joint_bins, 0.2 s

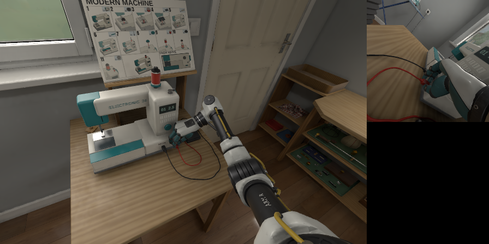R joints 44 35 66 89 -100 -87, 551 -330 771, 17 34 -92, 8 93 36, 9, tips 11 34 124, 25 58 126, 4 59 126, -11 43 56, -22 42 51. Torso joints 232. Base. Head -33 34. Camera 135 -53 1335, 61 -45 -65, -54 -84 7

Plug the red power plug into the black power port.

129 127 126 126 128 126 0 128 128 128 128 128 128 128 128 128 128 128 128 128 128 128 128 128 128 128 128 128
